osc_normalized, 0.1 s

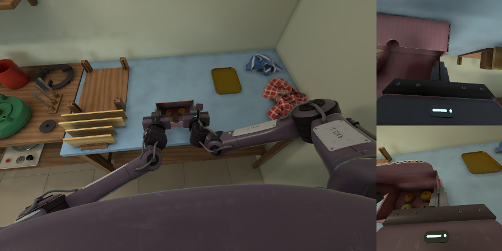R 573 -80 79, 90 -1 -43, -2 -100 -2, 1. L 574 83 81, 91 1 -42, -1 100 -1, 1. Base. Camera 121 -7 719, 49 -5 -87, -11 -99 0

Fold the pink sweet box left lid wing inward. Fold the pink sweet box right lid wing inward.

[0.000, 0.002, -0.008, -0.003, -0.038, -0.009, 1.00, -0.002, -0.001, -0.013, 0.009, -0.042, 0.009, 1.00, 0.000, 0.000, 0.000]
